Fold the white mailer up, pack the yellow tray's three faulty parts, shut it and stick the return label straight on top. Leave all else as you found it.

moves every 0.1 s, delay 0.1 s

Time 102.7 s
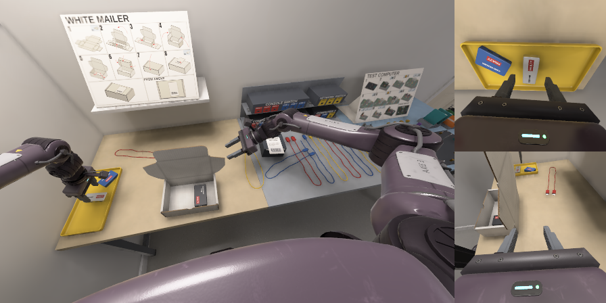C552 R499635356419557489486500599055e600567304 L353657316473596498508500400063e375556251

L495507498500500500497
L490515498
L490518499
L493516499
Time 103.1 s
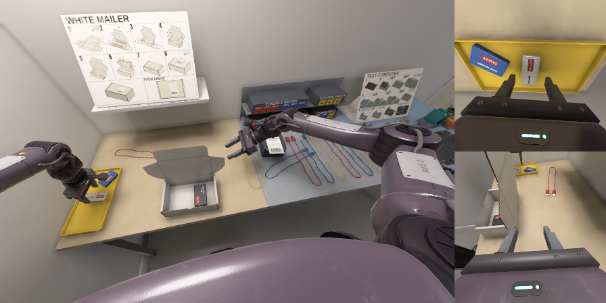C552 R499635356419557489486500599055e600567305 L350661316473596497508500400063e376557252

L497513499
L500511498
L502510499
L502509499
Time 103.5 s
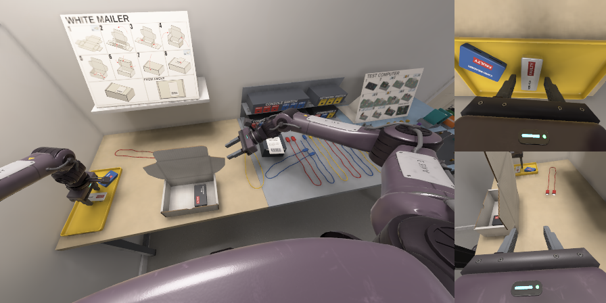C552 R499635356419557489486500599055e600567305 L349668315473596498508500400060e377561254

L501505499
hold
hold
L501498499
hold
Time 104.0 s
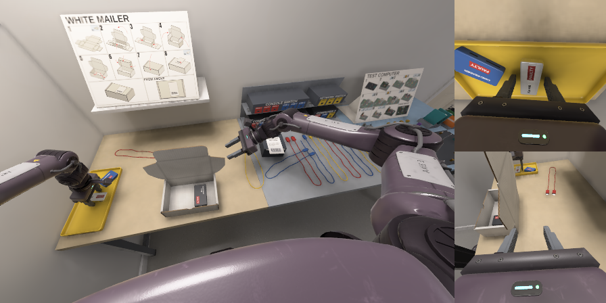C552 R499635356419557489486500599055e600567305 L349670316473596498508500400060e378562255

hold
hold
L501498499
hold
hold
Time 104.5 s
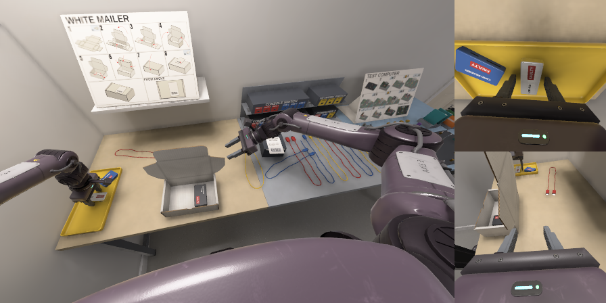C552 R499635356419557489486500599055e600567305 L349670316473596498508500400060e378562255

hold
L501499498500500500496
hold
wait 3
L501499499500500500496
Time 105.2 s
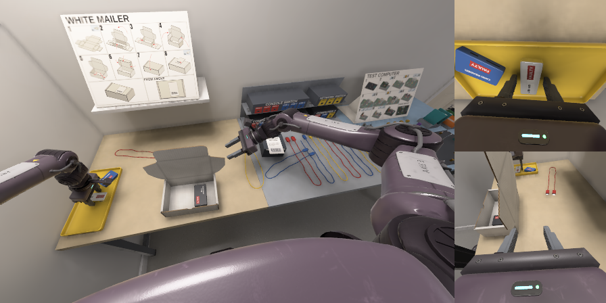C552 R499635356419557489486500599055e600567305 L349670316473596498508500400056e378562255

hold
L501499499501500500496
hold
L500499499500500501496
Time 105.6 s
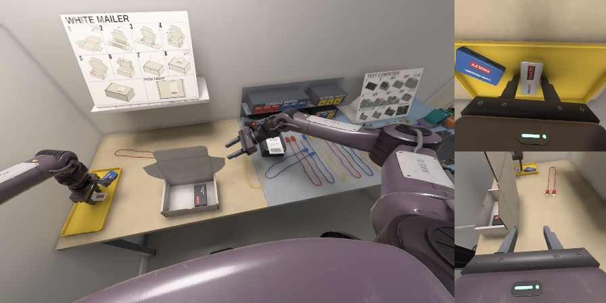C552 R499635356419557489486500599055e600567305 L349670315473596498508500400048e378562255

hold
L501499499500500500496
hold
L501499499500500500496
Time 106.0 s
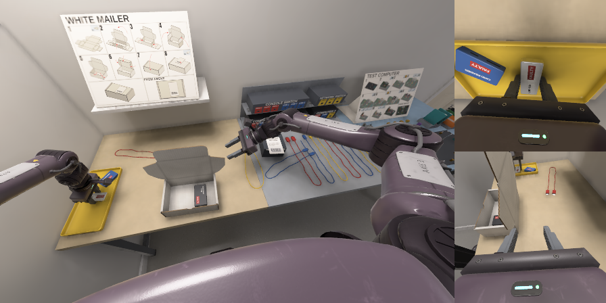C552 R499635356419557489486500599055e600567305 L349670316473596498508500400040e378562255

hold
hold
L503493499
L507482499
L509472494500501500500
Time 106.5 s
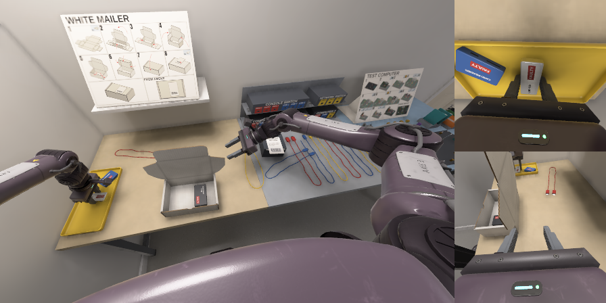C552 R499635356419557489486500599055e600567305 L349669316473596498508500400040e378562254

L509466485500503500500
L520470481500511500500e489483475
L540479483500524500500
L555486486500531500500
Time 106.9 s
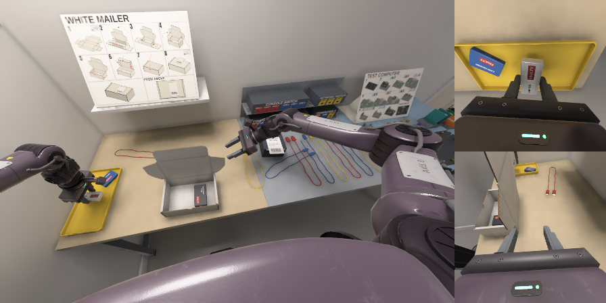C552 R499635356419557489486500599055e600567304 L355656311472596501500500400039e373555244

L560489489500533500500
L561490491500533500500
L561491490499534500500
L561491491499534499500e500496501
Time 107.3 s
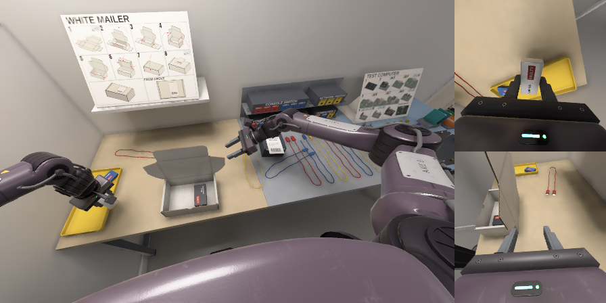C552 R499635356419557489486500599055e600567305 L380651306475596514452500412039e370553235

L561491493500532499500
L561493497500531500500
L561496503500529500500
L561497508500527499500e510498538
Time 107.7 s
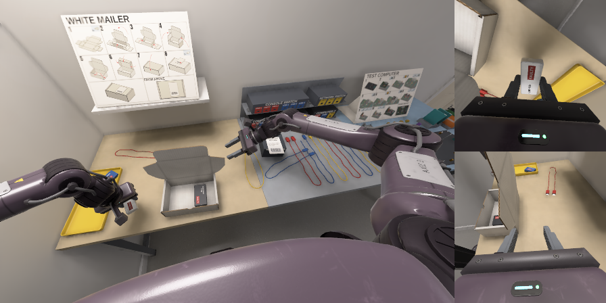C552 R499635356419557489486500599055e600567305 L407648304485596524416500446039e371552237

L561498511500524499500
L559498512500519500500
L559500513500512500500
L553500513500506500500e533503551
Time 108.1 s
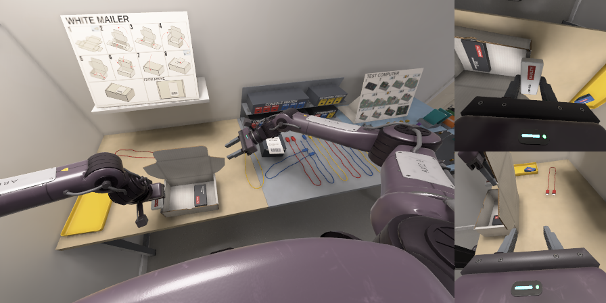C552 R499636356419557489486500599055e600567305 L433647309494596527402500480039e377552256

L543500511e532502541
L528500507e522502526
L512500502
hold
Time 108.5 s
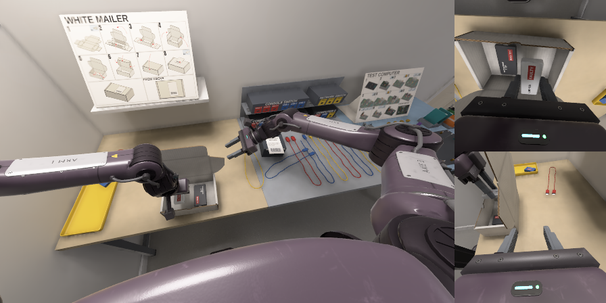C552 R499635356419557489486500599055e599567304 L452647313495596527401499486039e389553273

hold
hold
L500499499
hold
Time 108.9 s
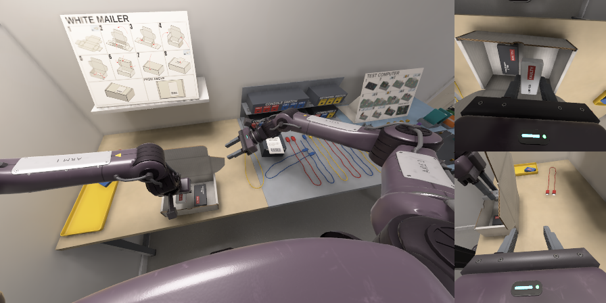C552 R499635356419557489486500599055e600567305 L453647314496596527401500486039e390553274

L499499499
hold
L499500499
hold
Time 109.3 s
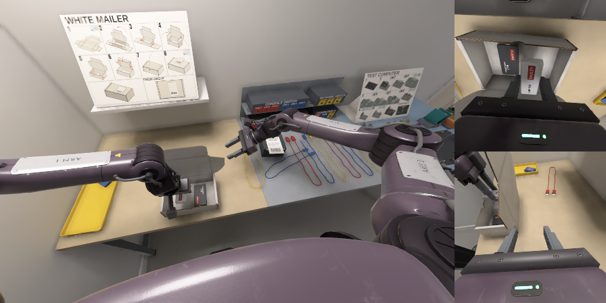C552 R499635356419557489486500599055e599567305 L452647314496596527401500486039e390553274

hold
L499512503
L498525506
L498532505
